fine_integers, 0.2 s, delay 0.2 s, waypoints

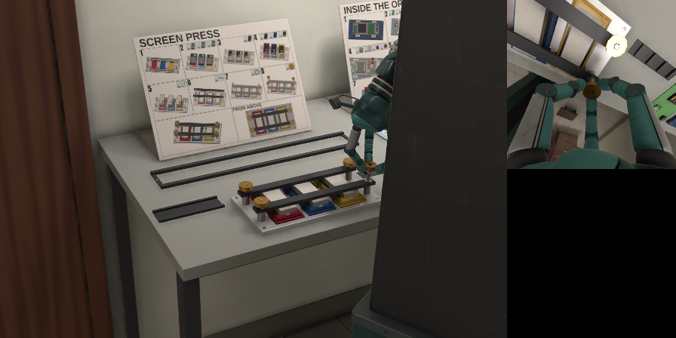R 406 361 943, 0 0 -100, 87 -49 0, 23, tips 0 -18 151, 17 10 152, -18 11 151. Base. Camera -786 -151 1596, 73 50 -46, 56 -83 1
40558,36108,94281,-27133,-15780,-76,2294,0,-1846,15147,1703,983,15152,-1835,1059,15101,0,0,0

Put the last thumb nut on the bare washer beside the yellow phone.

40446,36274,93481,-27120,-15773,-121,854,-100,-846,14746,300,482,14548,-529,156,14399,-1,0,1
